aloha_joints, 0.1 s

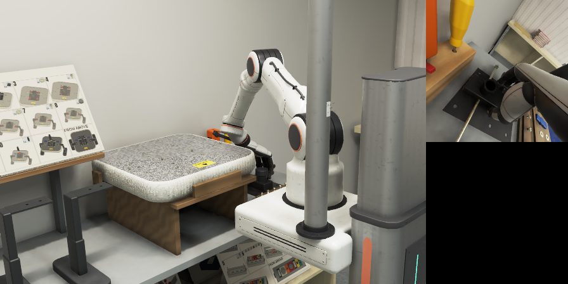R joints 24 60 75 -68 48 94, 669 -399 29, 0 0 -100, 1 -100 0, 50, tips 22 31 176, 30 102 178, 6 102 178, -18 102 172, -39 100 155. Torso joints 542. Base. Camera -692 1026 748, 72 -64 -27, -67 -74 -3
[0.427, 1.045, 1.316, -1.179, 0.845, 1.636, 0.36, 0.022, 0.031, 0.176, 0.030, 0.102, 0.178, 0.006, 0.102, 0.178, -0.018, 0.102, 0.172, -0.039, 0.100, 0.155, 0.542, 0.000, 0.000, 0.000]

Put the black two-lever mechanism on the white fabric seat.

[0.427, 0.999, 1.333, -1.160, 0.867, 1.601, 0.25, 0.025, 0.071, 0.164, 0.029, 0.082, 0.174, 0.006, 0.090, 0.175, -0.018, 0.096, 0.171, -0.039, 0.101, 0.155, 0.542, 0.000, 0.000, 0.000]
